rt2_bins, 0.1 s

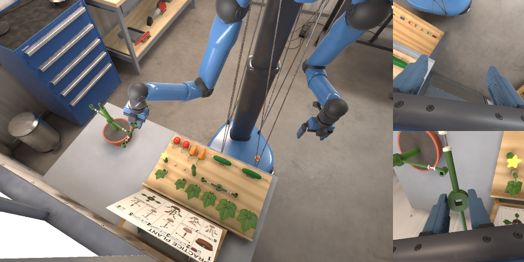R 331 -595 309, 8 -28 -96, 19 95 -26, 32. L 275 216 244, 0 0 -100, 0 100 0, 94. Base. Camera 813 -246 1158, -49 -7 -87, -11 99 -2

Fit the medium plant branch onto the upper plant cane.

0 122 111 134 131 127 120 255 128 128 128 128 128 128 0 128 128 128
